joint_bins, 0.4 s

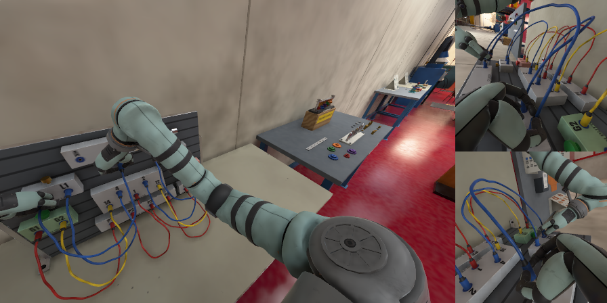R joints 64 9 -10 97 86 -131 -9, 545 -24 339, 58 -14 -80, 0 98 -18, 2, tips 16 27 91, 15 47 92, 5 37 53. L joints 49 14 10 95 90 -122 -35, 580 164 272, 57 -3 -82, 0 100 -3, 0, tips 17 -28 90, 19 -44 92, 6 -36 59. Torso joints 290. Base. Head -38 31. Camera 106 -54 637, 64 -52 -57, -61 -79 5

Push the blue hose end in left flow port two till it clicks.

128 128 128 128 128 128 128 1 128 128 128 128 128 128 128 128 128 128 128 128 128 128 128 128 1 128 128 128 128 128 128 128 128 127 128 128 128 128 128 128
